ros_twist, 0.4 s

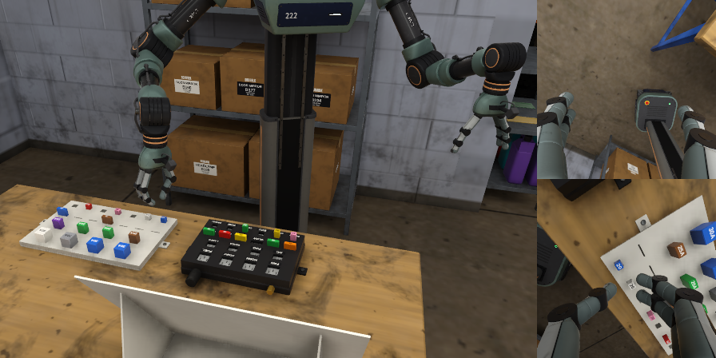R 376 -508 77, 5 -10 -99, 55 -83 11, 24, tips 0 -21 145, 12 20 147, -12 20 147. L 511 352 204, 0 0 -100, 0 -100 0, 126, tips 0 75 145, 12 -74 147, -12 -74 147. Base. Camera 1396 -466 678, -85 22 -48, 24 97 1

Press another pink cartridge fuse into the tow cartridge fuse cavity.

right_twist: {linear: {x: -0.121, y: -0.198, z: -0.020}, angular: {x: 0.00, y: 0.00, z: 0.05}}
right_gripper: {position: 0.024}
right_thumb: {thumb_x: 0.000, thumb_y: 0.000, thumb_z: 0.000}
right_index: {index_x: 0.000, index_y: 0.000, index_z: 0.000}
right_middle: {middle_x: 0.000, middle_y: 0.000, middle_z: 0.000}
left_twist: {linear: {x: 0.000, y: -0.001, z: 0.000}, angular: {x: 0.00, y: 0.00, z: 0.00}}
left_gripper: {position: 0.126}
left_thumb: {thumb_x: 0.000, thumb_y: 0.000, thumb_z: 0.000}
left_index: {index_x: 0.000, index_y: 0.000, index_z: 0.000}
left_middle: {middle_x: 0.000, middle_y: 0.000, middle_z: 0.000}
cmd_vel: {linear: {x: 0.000, y: 0.000}, angular: {z: 0.000}}
